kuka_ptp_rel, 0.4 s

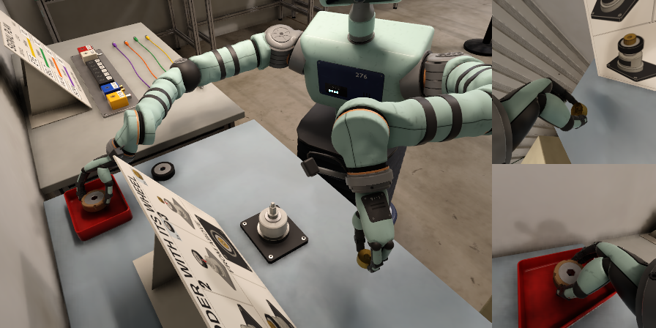R joints 89 57 -58 66 66 -89 142, 779 -356 39, 52 16 -84, 29 -96 0, 53, tips 13 8 105, 17 73 105, 3 74 105. L joints 121 57 -88 77 110 -114 128, 682 236 132, 0 0 -100, -68 -74 0, 13, tips 12 -21 104, 12 -56 106, 6 -37 53. Torso joints 118. Base. Camera 1042 286 619, -61 -45 -65, -55 83 -6

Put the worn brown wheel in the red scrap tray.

R: PTP_REL {A1 -1.55, A2 -0.59, A3 -0.30, A4 -0.10, A5 -1.65, A6 1.61, A7 0.60}
R: GRIP(38.2)
L: GRIP(0.0)
